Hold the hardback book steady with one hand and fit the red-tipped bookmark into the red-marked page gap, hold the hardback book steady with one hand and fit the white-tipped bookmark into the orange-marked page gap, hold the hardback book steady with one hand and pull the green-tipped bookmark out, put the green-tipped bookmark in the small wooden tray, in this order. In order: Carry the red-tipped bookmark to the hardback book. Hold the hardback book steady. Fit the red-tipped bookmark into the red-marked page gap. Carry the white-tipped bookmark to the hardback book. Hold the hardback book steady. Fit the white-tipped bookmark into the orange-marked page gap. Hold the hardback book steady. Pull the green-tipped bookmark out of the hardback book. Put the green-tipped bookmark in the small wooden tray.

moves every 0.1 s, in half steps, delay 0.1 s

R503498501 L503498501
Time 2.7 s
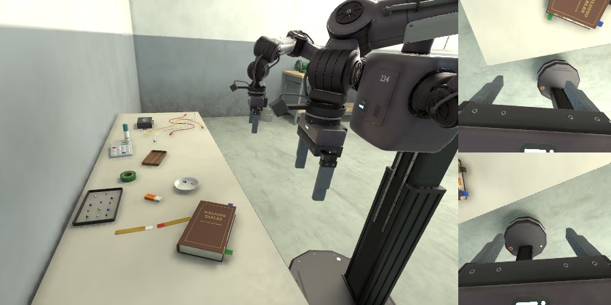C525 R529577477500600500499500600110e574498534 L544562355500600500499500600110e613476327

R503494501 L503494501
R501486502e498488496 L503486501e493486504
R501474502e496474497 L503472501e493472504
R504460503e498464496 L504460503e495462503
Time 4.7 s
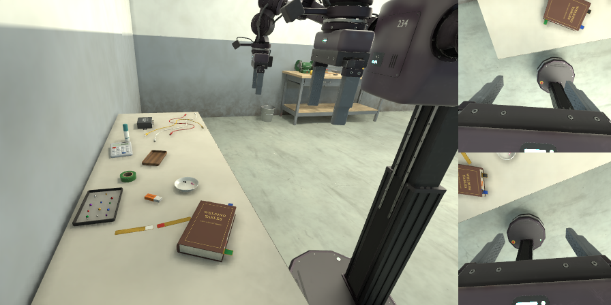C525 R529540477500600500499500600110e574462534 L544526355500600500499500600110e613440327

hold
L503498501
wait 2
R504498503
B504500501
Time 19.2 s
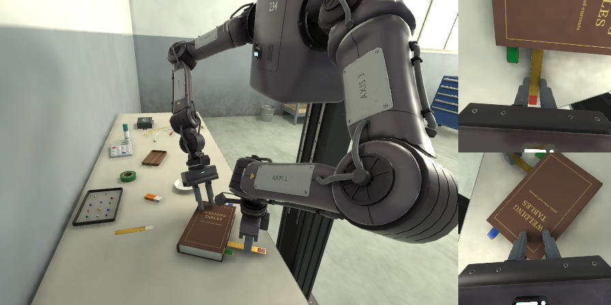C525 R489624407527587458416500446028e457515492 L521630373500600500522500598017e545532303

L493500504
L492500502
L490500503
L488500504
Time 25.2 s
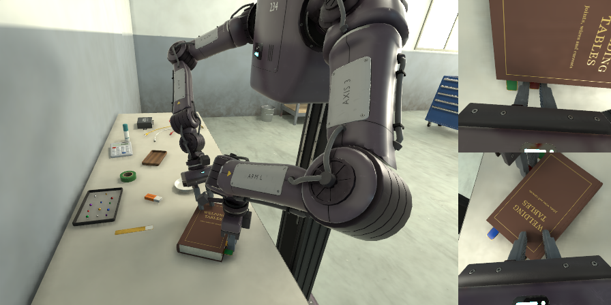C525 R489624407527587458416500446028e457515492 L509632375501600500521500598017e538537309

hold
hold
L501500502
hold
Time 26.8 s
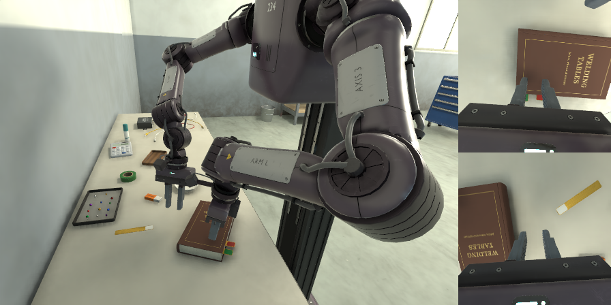C525 R461619398495597476406503533028e456517484 L496619373483599504521500598025e540530303

R419502475518586486500e505520419
R424502476517584485500e508514415
R429500476515580485500
R444498479511564487500
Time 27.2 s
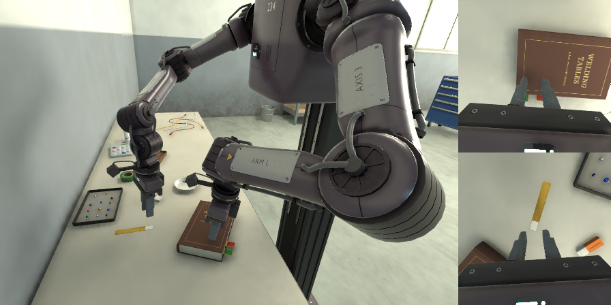C525 R441619391496600495453502588028e457521462 L496619373483599504521500598025e540530303

R465500489509544491500
R483500498504524495500
R495498503 L502500504
R499498503
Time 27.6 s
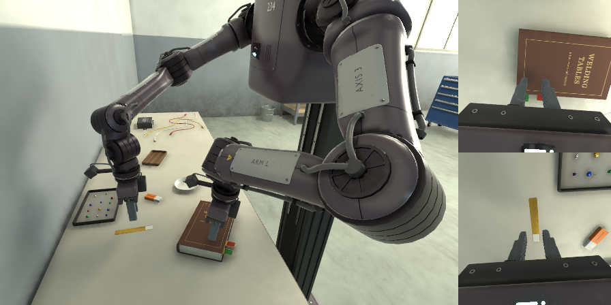C525 R436619389501600500473500596028e459521454 L496619373483599504521500598025e540530303

hold
hold
R501510502501500502500
R502524504
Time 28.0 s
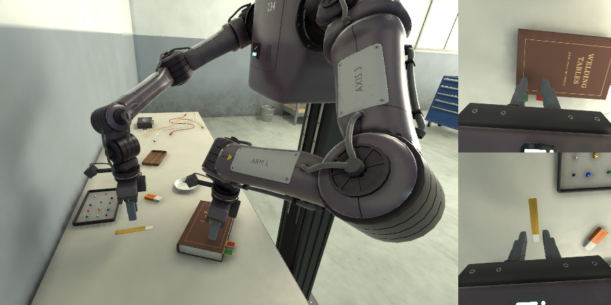C525 R436620389500600500473500596028e459521454 L496619374483599504521500598025e540530303

R502542504
R504552503
R504548503
R501534502
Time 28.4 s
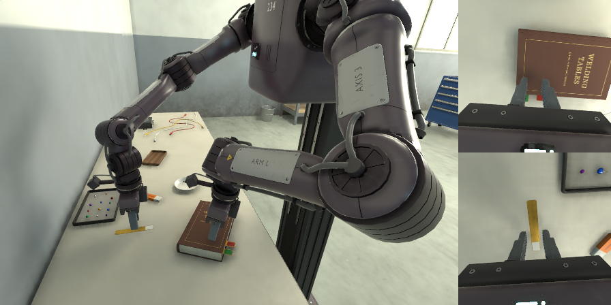C525 R436631389500600500473500596028e463526449 L496619373483599504521500598025e540530303

R502522504
R502514504
hold
hold
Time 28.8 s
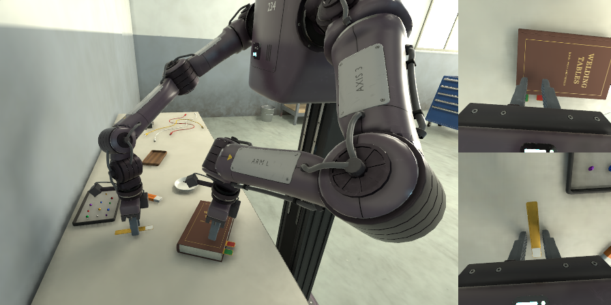C525 R436634389500600500473500596028e464527447 L496619374483599504521500598025e540530303

hold
R502504504501502502472
hold
R502504504500500500500
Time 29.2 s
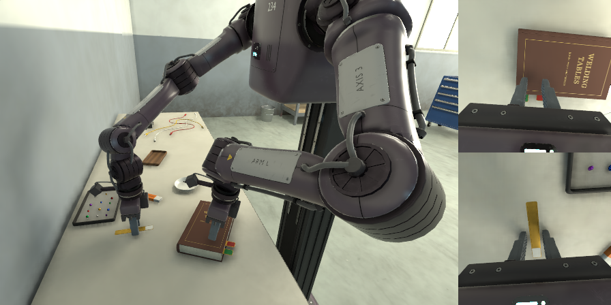C525 R436634389500600500473500596027e464527447 L496619374483599504521500598025e540530303

hold
R502504504
hold
R502502504 L501500502
R502492504 L499508503
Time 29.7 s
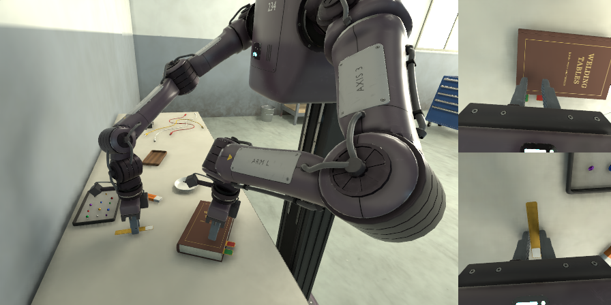C525 R436634389500600500473500596017e464527447 L496619373483599504521500598025e540530303

R503474505 L499516503
R509444509498494501500 L502520504
R522428520498486501500e467472553 L502518504
R549442547500472500500e471478569 L504514503
